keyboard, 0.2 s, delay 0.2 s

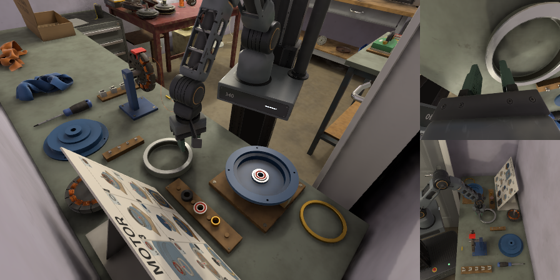R -42 505 524, 0 100 1, -89 1 -46, 36. Base. Camera 547, 4 68 73, 100 -5 0

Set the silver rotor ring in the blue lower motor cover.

> f9
